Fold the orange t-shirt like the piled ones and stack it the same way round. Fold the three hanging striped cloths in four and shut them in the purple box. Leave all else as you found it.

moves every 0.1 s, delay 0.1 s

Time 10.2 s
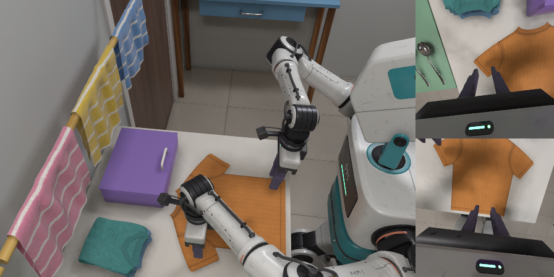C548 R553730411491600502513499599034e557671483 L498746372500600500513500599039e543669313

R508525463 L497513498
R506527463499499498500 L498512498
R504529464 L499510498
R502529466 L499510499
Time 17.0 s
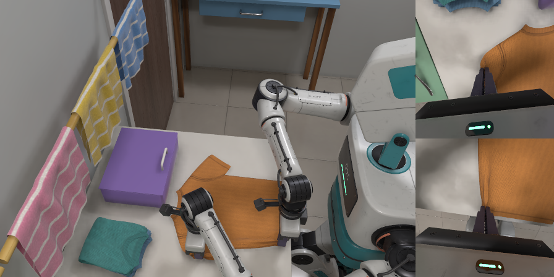C548 R557760385500600497513503599003e548685462 L497758375500600499513501599004e536709315

R500494500494500500500 L501484506497500501500e496477507
R500495500492500501500 L501483509496500502500e496476510
R500495501491500501500 L501483512495500503500e496477515
R500494501491500501500 L502483515495500503500e497475517
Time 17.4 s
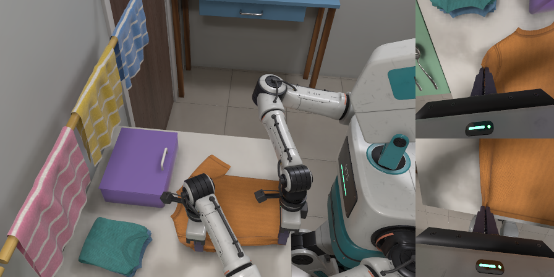C548 R557757385498599486512514598003e549686470 L497751379498600493512507599004e534698320

R500495502491500501500 L502485517495500503500e498476519
R501496502491500501500 L502488518495500503500e498479523
R501497502491500501500 L503491520495500503500e499483524
R500498503491500501500 L503495520496500503500e499489524
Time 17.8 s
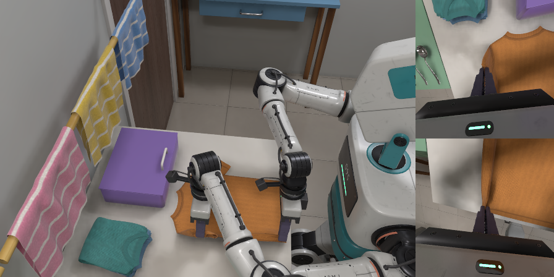C548 R558755386496596473512527595003e551689480 L498745386493599485512516598004e533689330

R500498503491500501500 L503497521496500503500
R501498503491500501500 L503497522495500503500
R501499504491500501500 L503498523495500503500
R500499505491500501500 L503498523495500503500
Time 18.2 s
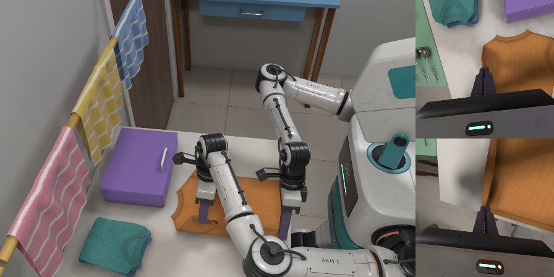C548 R558755387495591460512540591003e555694491 L500743396489597478511523597004e533687343

R500500504491500501500 L503501522495499503500
R501501504491500501500 L503504521495499503500
R501501504491500501500 L503507520495500503500
R501501504491500501500 L503510520495500504500
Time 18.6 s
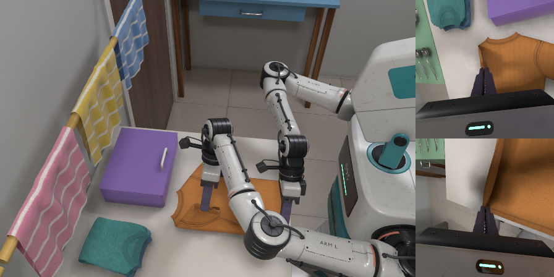C548 R558755389493585448511553584003e560700501 L501744406485594470508531595004e536687357

R500502503491500501500 L502512518495499504500
R500502503491500501500 L502513516496499503500
R501502503492500501500 L502513514496500502500
R501503503493500501500 L502513512497500502500
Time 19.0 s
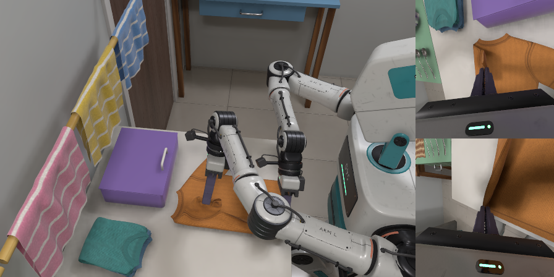C548 R558755391492577437510564576003e567706509 L502750414481591463506538592004e539690368

R501504503493500501500 L501514509497500502500
R500503503493500501500 L500514507497500502500
R500502502495500500500 L500510506
L501504502499500501500
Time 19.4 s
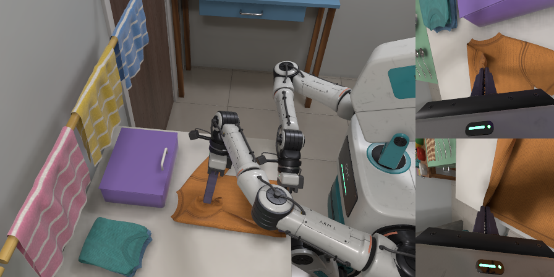C548 R558757392491570429509571569003e573710515 L503756418479589459504543590004e542694374

hold
hold
hold
R500500501 L499500497501500499500
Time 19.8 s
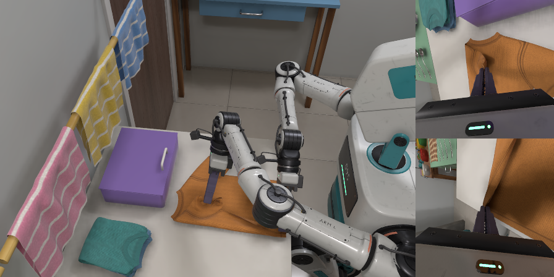C548 R558757392491570429509572569003e573711515 L503756418478588459504543590004e542694374

R500499501500500500527 L499500495502500499531
R500498502502500500500 L499499495502500499500
R500498502504500500500 L500499497502500500500
R500498502507500499500 L500499499503500499500
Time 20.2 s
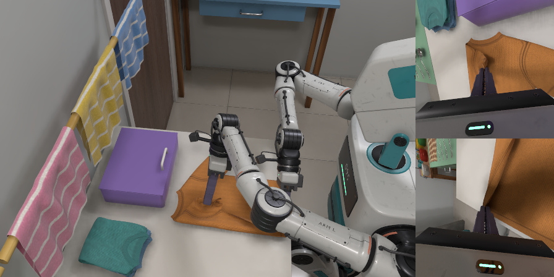C548 R558756393491571430509570571016e573709514 L503756416479590461505540591021e540693370

R500498503510500498500 L500499500504501498500
R501499503511500499500 L501500501504501498500
R501500504511500499500 L501500502504501499500
R501500506511500499500 L501500505505501499500
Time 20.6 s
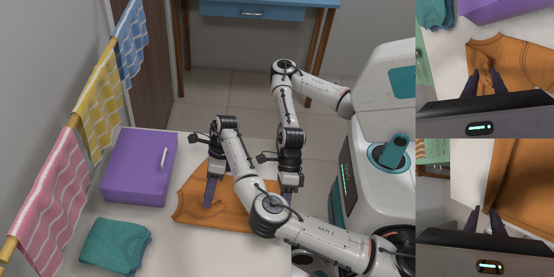C548 R559756394492581441510559580030e566703508 L503756416481592467507535593035e538693366

R500500508511500499500 L502500507506501498500
R501501510510500498500 L503501511507501498500
R502501512510500498500e494485491 L502501515507501499500
R502501514510500499500e496483493 L503501518506501499500
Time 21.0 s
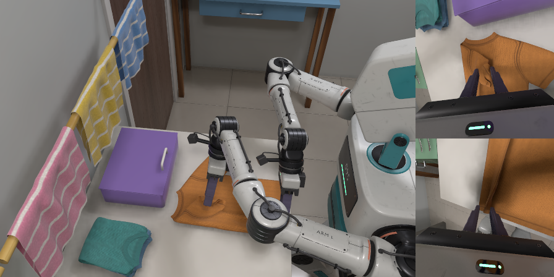C548 R559756398495589455512545589030e562696503 L504756420482595476509526596035e537694364

R502501515510500499500 L503501518506501498500
R502501516510500499500 L503500517507501498500
R502500516510500499500 L503499515507501499500
R502498517508500499500 L504497512506501499500
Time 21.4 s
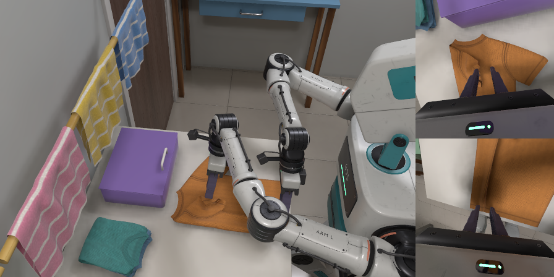C548 R560756405496595470512531594030e561691500 L505756428484598486511516598035e537695366

R502494518505500499500 L504493510505500498500
R502488520504500499500 L504487508504500498500
R502484521505500499500 L504482508504501498500
R502480522505500499500 L505478507504501498500
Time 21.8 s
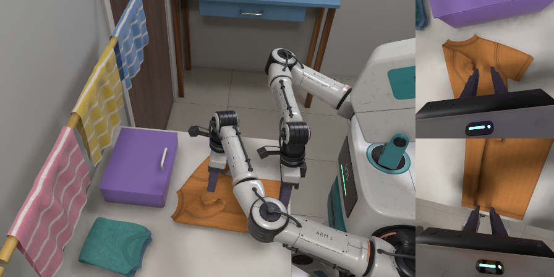C548 R561752414497597478513522597030e564687504 L507752432487599493512508599035e538693365

R502480521504500499500 L505478505504500498500
R501487513 L503486503
R500496504501500500500
hold
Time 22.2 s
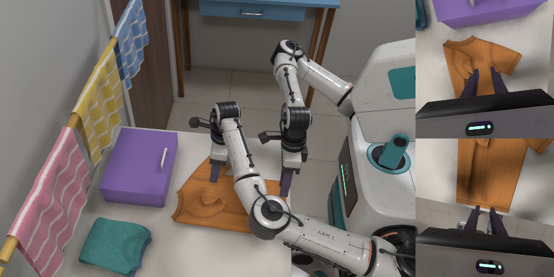C548 R562746421498598482513518597030e568684507 L509744434489599498512504599035e538691365

hold
R501498510502500500500 L499502492500500500466e497498489
R501496520504500499500 L497505483
R501495525504500499500 L495506477502501499500
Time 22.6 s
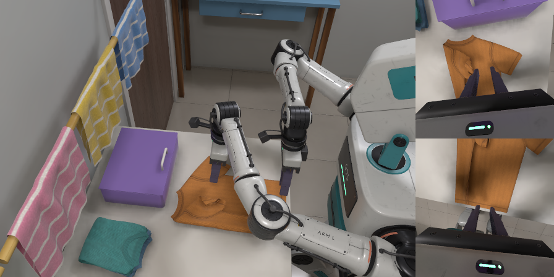C548 R562745424498599484513516598030e570684510 L508745432489599498512504599035e536691361

R501496529504500500500 L495507474504501498500
R501496532503500500500 L494508470504500497500
R501496534503500499500 L494509470504500497500
R500496537504500499500e527501521 L495510475504501498500
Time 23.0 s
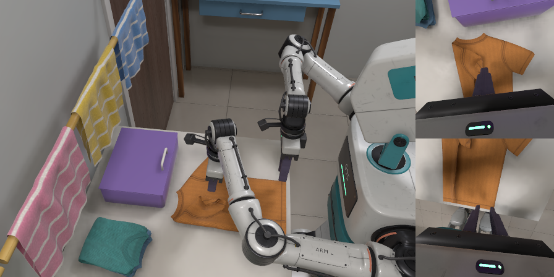C548 R562743437499599489513511599030e579685519 L506748419492600503513498599000e533696345

R500497538504500500500 L496511480504501498500
R500497538504500500500 L498513486503500498500
R498498536503500499500 L499515492502500498500
R497498534503500499500 L500514496502500498500
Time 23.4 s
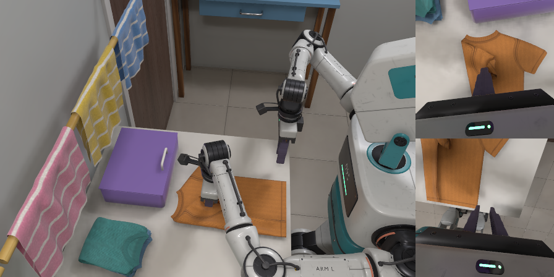C548 R562741454499600494513506599030e593688527 L504754412494599509514491599000e532700335

R497498531504500500500 L499512498
R496498526504500500500 L500507501501500499500
R495499523503500499500 L501503506
R494500519502500500500 L501501512
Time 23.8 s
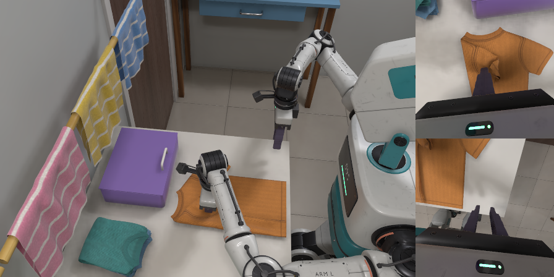C548 R560741468500600499513501599030e600690530 L504758412496599512513489598000e532703335

R493500516 L501501516
R491500515501500500500 L502501519
R489500515 L502500522
R489500514 L502500522e501495521
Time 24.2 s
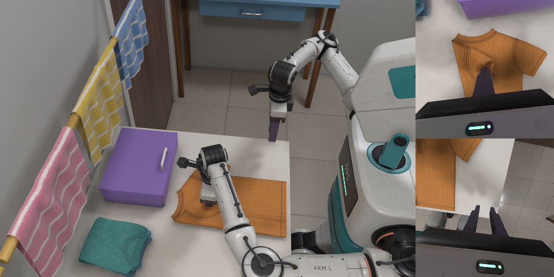C548 R557741474500600500513500599030e603691531 L505758419497599511513489599000e532703343

R488500513 L502500520
R487500512 L502500517
R486501511 L502499513
R485500509 L504492509498500499500
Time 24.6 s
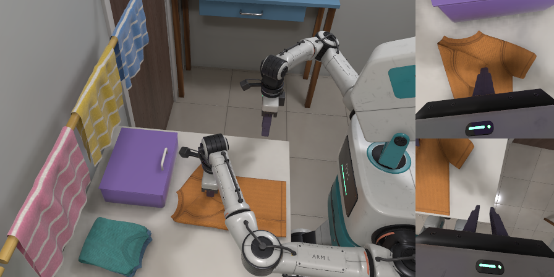C548 R551741480500600500513500599030e603692531 L506758428496599511513489599000e533701350

R486500507 L506486505497500498500
R492500505 L505490502
R497500502
hold
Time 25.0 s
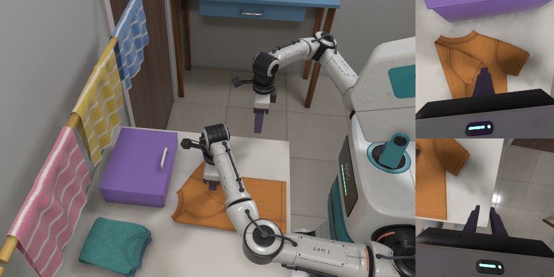C548 R547741483500600500513500599030e601692531 L508754429498600508513492599000e534699354

L500500500
R499500500 L501499500499500499530
R493500501 L507491501498500498500
R486500503 L515485502497500498500
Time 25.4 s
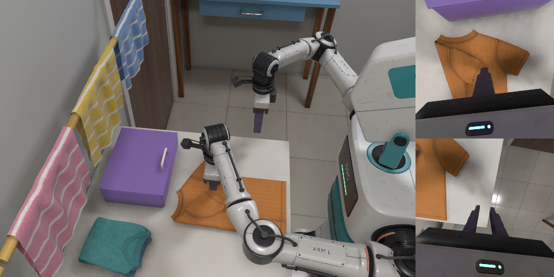C548 R546741483500600500513500599030e600692531 L508754429499600507513493599000e534698355

R483500502e490496496 L520488503
R481501499e488495495 L524494503498500500500
R478502495 L530497503
R476504493 L535498504e500497499
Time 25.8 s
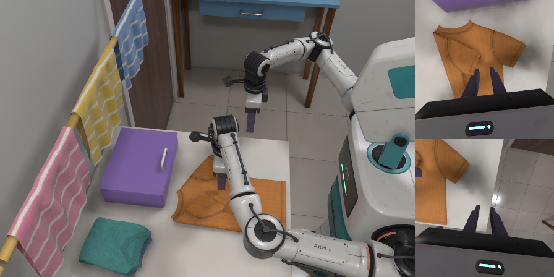C548 R538741483500600500513500599030e594690528 L518749431500600504513496599030e534696356

R475505491 L538499504499500499500
R474505489 L540499504
R474506487e478494487 L541498504499500500500
R475507486e479497487 L541499504
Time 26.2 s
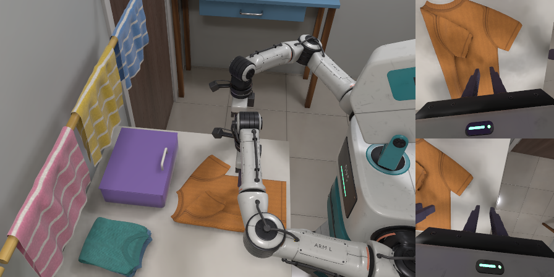C548 R527743479501600500513500599030e584690523 L535748432500600503513497599030e535695357

R477507486e479501486 L540500504499500499500
R479508486e482501487 L536500503498500499500e504495511
R482508486 L530499503e504487509
R486508487 L525500503499500500500e504490509
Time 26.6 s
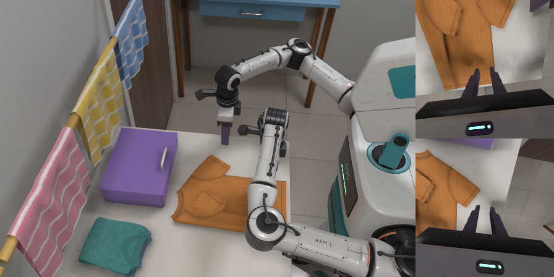C548 R517747472501600500513500599030e575690516 L552748434500600501513499599030e536692361

R489509488 L520503503e503497508
R491510488 L516506503
R492513489 L514511502
R493514489 L512515502
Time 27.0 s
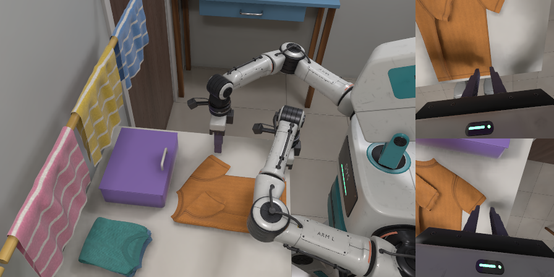C548 R512751467500600500513500599030e570692512 L561750435499600500513500599030e537692364

R495515489 L509517502
R497515490 L507517501
R498510494 L504511501
hold
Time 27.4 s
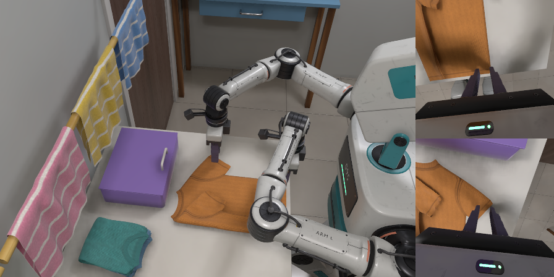C548 R510757462500600500513500599030e568694510 L564757436500600500513500599030e538696366

hold
hold
R499503499 L499504499
R499507498 L500508499
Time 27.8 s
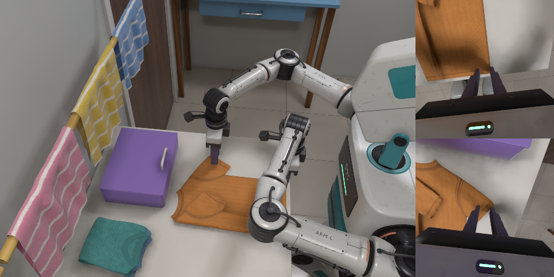C548 R510758462500600500513500599030e568695510 L564758436500600500513500599030e537696366

R500508499 L500507500
R500506500 L500505500
R500504500 L500504500
R500503500 L500503500
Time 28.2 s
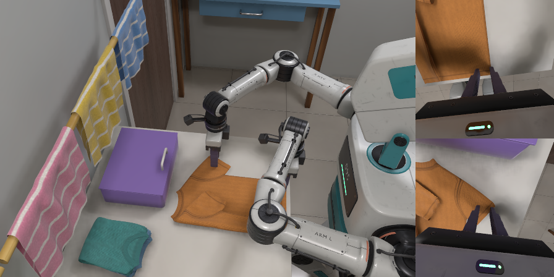C548 R510761462500600500513500599030e567696510 L564761436500600500513500599030e537697366

L500502500
R500501500500500500493 L500501499500500500493
R500501499
R500501497500500500490 L499501498500500500490
R500501497500500500495 L499501497500500500490
